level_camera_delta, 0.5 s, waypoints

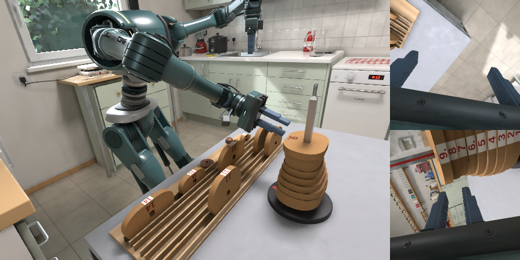R 221 256 544, 74 30 -60, -23 95 19, 24. L 238 90 1001, 0 100 0, 28 0 96, 110. Base. Camera 433, -3 41 91, 100 8 0

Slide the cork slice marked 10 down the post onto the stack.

R524523574544500555500 L500500500 B500500500
